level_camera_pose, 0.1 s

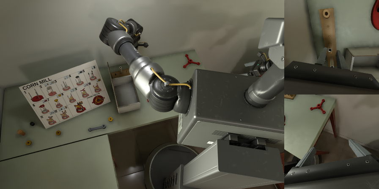R 683 992 760, -48 79 39, 63 0 78, 108. L -34 1011 837, 2 100 0, 1 0 -100, 30. Base. Camera 1128, 2 87 50, 100 -2 0
R671748440452579539563500578108 L491753459502600500501500400030 B500500500

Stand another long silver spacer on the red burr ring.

L489755460500600500501500400030
